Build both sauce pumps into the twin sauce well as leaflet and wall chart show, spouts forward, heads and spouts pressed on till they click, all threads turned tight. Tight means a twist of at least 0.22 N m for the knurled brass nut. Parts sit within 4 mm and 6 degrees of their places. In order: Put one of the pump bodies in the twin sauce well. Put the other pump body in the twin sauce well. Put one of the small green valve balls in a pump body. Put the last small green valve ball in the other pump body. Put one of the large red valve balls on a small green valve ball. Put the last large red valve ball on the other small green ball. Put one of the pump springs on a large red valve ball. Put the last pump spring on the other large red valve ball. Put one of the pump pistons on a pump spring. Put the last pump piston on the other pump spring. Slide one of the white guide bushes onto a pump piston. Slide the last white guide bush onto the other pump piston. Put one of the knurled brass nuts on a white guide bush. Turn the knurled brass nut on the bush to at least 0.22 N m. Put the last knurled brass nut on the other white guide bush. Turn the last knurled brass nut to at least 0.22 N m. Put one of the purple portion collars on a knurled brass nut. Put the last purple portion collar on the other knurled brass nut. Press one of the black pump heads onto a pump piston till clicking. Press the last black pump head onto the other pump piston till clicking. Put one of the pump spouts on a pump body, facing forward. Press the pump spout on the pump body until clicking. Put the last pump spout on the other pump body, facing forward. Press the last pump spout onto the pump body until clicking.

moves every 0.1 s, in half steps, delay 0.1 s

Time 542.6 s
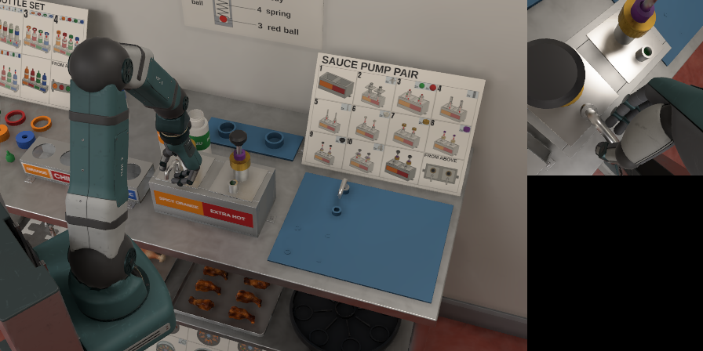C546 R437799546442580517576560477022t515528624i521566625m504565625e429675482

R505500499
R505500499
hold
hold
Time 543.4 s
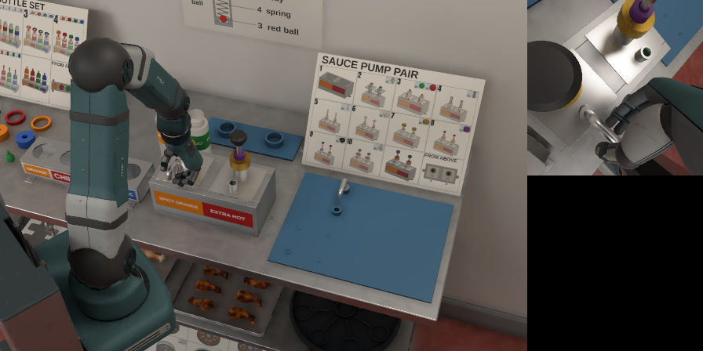C546 R437800546442580516576560477022t515528624i521566625m504565625e430675482

R501500503
hold
hold
R511482516500502500500
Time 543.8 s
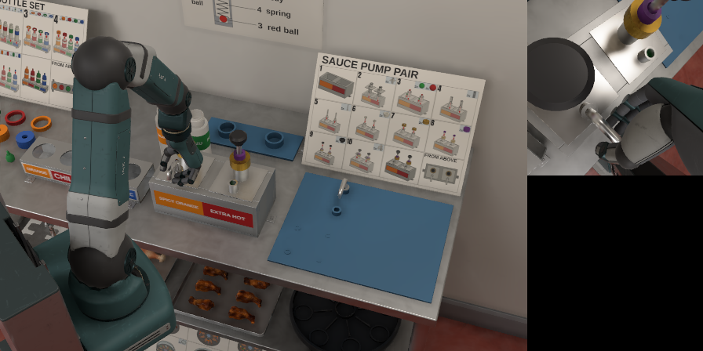C546 R437800546441580510577560477022t515528624i521566625m504565625e430676484

R526468531500504500500
R532472524500506500500
R531488507500508500500
R520500498
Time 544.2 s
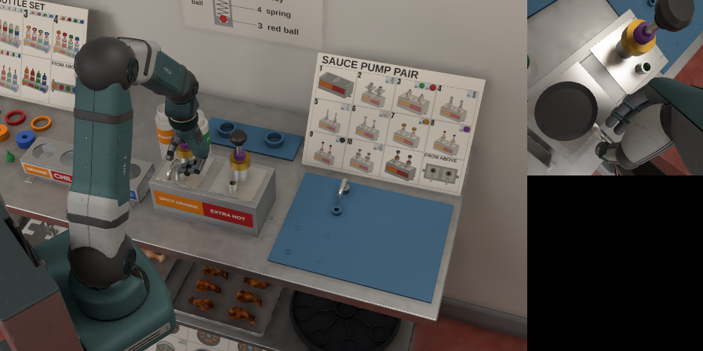C546 R442795550441580512576560475022t515528624i521566625m504565625e431676484

R511508497500504500500
R503510499
R502510501
R502510501
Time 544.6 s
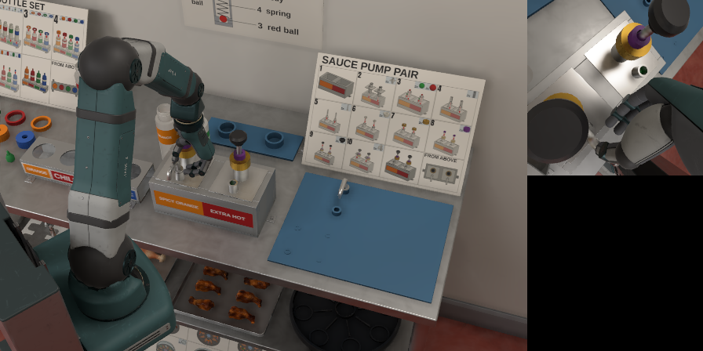C546 R444796550441580514575560473023t515528624i521566625m504565625e433677485

R503512502
R502516504
R502518504t501504500
R501518505t502507500
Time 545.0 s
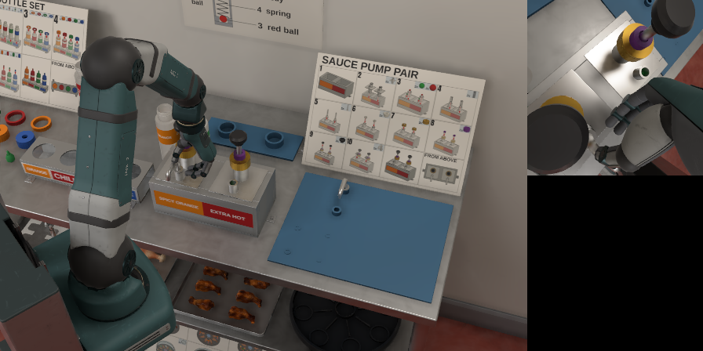C546 R445798550441580514575560473028t513522625i521566625m504565625e433678486

R500518504t503510500
Rt504512499
Rt505515499
Rt506517498
Rt506519497
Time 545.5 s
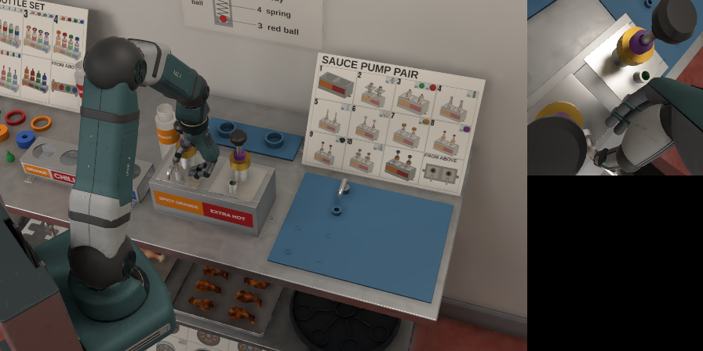C546 R447798551441580514575560473031t512519626i521566625m504565625e434678487

Rt507521497
Rt507522496
R490512501t508523496
R488496500t508525495
R490474497t508523495i500502500m500502500
R497458494500502500500t507521494
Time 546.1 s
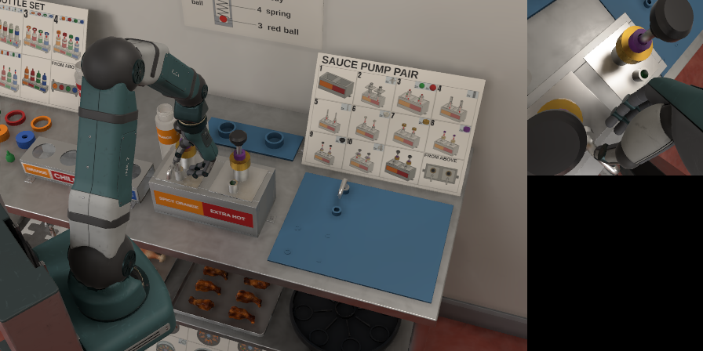C546 R446797550441580514575560473023t516528625i521566625m504565625e434678486

R510450487t502504498
R532458477500506500500t496488502
R557472466500512500500t495484504
R582488460500514500500
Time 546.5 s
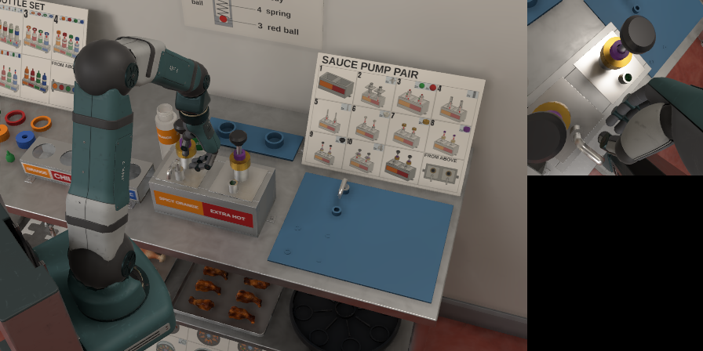C546 R450788547442580516574560471016t519536622i521567625m504567625e432674479

R596498459502516501500
R602506465502514501500t499497500
R604512473502512501500
R606518481503510499500t499499500
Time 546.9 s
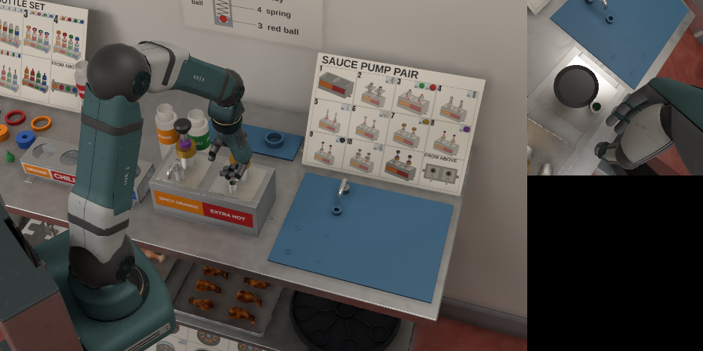C546 R470788539443579522571561464025t516527624i521567625m504567625e438674475

R608522489503508499500
R607524496
R607526503503502499500
R606530513504498498500
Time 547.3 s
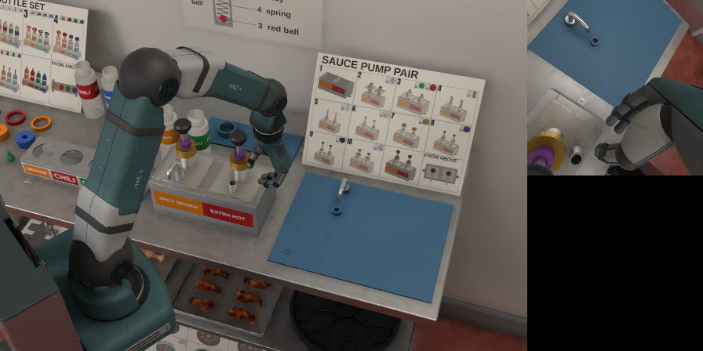C546 R492792536444579526569561461026t515526624i521567625m504567625e449678478

R606532521504496498500
R604534528503494499500
R601536534503492499500
R599538542504490498500
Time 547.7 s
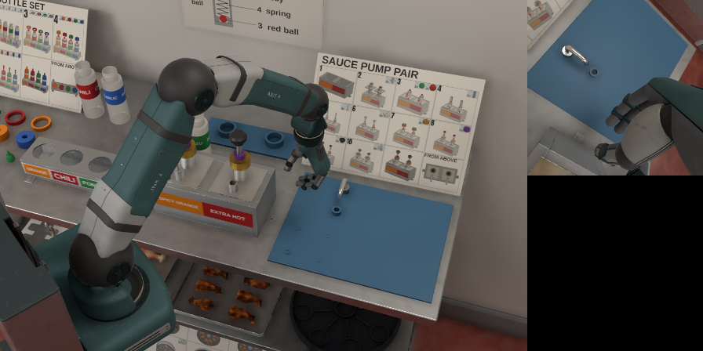C546 R513798540444579525570561464026t515526624i521567625m504567625e463688484

R595542547504488498500
R590544553502488497500
R585546557502488497500
R575548558502488497500
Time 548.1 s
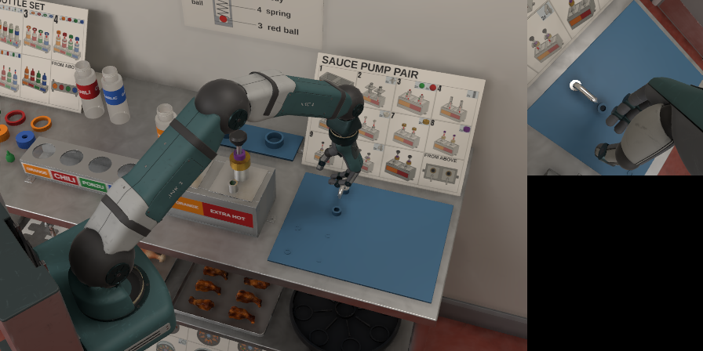C546 R532806549443579521574561470026t515526624i521567625m504567625e476706492

R560550552502490497500
R539546539501492498500
R523538525501494498500
R509524512
